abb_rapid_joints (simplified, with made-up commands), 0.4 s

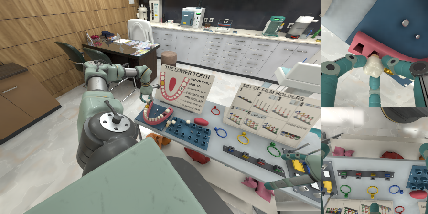R joints 92 33 -81 114 -126 121 130, 436 -120 255, 0 0 -100, 0 100 0, 142, tips 0 -82 147, 71 41 147, -71 41 147. L joints 57 86 -77 82 -113 81 -108, 351 630 74, 0 0 -100, 16 -99 0, 27, tips 0 21 146, 19 -11 146, -19 -10 146. Torso joints 453. Base. Head 54 46. Camera 72 68 647, 40 56 -72, 81 -58 0
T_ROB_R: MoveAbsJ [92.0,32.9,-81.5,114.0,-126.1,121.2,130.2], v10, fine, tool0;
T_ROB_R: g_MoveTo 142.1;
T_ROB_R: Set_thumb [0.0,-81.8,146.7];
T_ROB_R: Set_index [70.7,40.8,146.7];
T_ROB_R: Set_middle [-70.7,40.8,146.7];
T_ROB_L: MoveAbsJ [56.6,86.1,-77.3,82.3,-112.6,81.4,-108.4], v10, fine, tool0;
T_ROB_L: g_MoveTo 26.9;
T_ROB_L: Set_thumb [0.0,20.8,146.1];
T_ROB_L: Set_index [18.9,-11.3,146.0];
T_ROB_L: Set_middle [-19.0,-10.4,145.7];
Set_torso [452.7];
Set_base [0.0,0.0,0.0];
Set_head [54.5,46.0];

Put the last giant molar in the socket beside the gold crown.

T_ROB_R: MoveAbsJ [92.0,32.8,-81.5,114.0,-126.1,121.2,130.2], v10, fine, tool0;
T_ROB_L: MoveAbsJ [55.8,85.4,-77.8,81.7,-112.1,79.9,-109.9], v20, fine, tool0;
T_ROB_L: g_MoveTo 12.0;
T_ROB_L: Set_thumb [0.0,11.4,142.1];
T_ROB_L: Set_index [6.2,-3.5,140.0];
T_ROB_L: Set_middle [-7.6,-4.2,140.4];
Set_base [0.1,0.0,0.0];
